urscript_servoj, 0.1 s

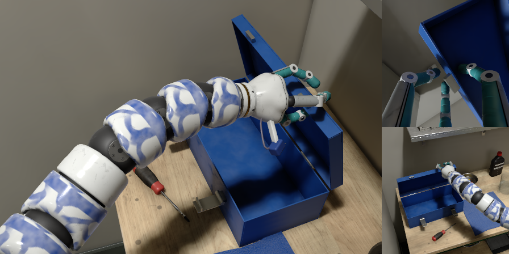R joints -25 11 -17 18 -77 -15 -74, 862 270 319, 97 7 -23, -18 86 -49, 36, tips 0 -20 146, 32 19 146, -17 10 145. Torso joints 827. Camera 475 -207 841, 20 65 -73, 96 -29 0
servoj([-0.4352, 0.1910, -0.3025, 0.3139, -1.3507, -0.2563, -1.2884])
rq_move(191)
set_thumb([0.000, -0.020, 0.146])
set_index([0.032, 0.019, 0.146])
set_middle([-0.017, 0.010, 0.145])
set_torso([0.827])

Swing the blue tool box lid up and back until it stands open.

servoj([-0.4147, 0.2243, -0.2594, 0.2738, -1.3265, -0.2443, -1.1847])
rq_move(200)
set_thumb([0.000, -0.020, 0.145])
set_index([0.027, 0.015, 0.145])
set_middle([-0.016, 0.009, 0.144])
